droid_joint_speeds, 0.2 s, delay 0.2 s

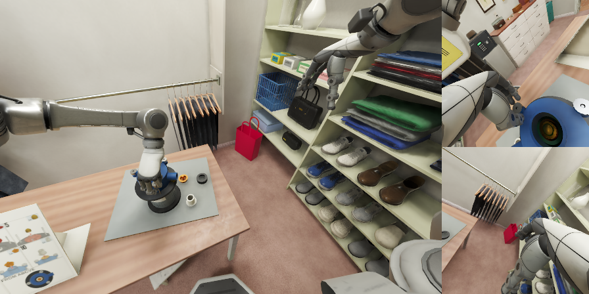R joints 64 84 -17 113 -94 100 -138, 499 -324 527, 0 0 -100, 100 0 0, 104, tips 9 -10 133, 25 112 135, 7 113 135, -11 113 131. L joints 90 54 -101 97 -60 90 45, 477 189 231, 8 4 -100, 99 -15 7, 29, tips 15 -28 134, 26 -74 135, 6 -73 135, -11 -43 71. Torso joints 765. Base. Camera 138 -13 699, 73 -10 -68, -13 -99 0

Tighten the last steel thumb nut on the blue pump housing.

[0.00, 0.00, 0.00, 0.00, 0.00, 0.00, 0.00, 0.00, 0.000, 0.000, 0.000, 0.000, 0.000, 0.000, 0.000, 0.000, 0.000, 0.000, 0.000, 0.000, -0.22, 0.51, 0.07, 0.32, 0.25, -1.01, 1.27, 0.71, 0.000, 0.000, 0.000, 0.000, 0.000, 0.000, 0.000, 0.000, 0.000, 0.000, 0.000, 0.000, 0.000, 0.000, 0.000, 0.00]
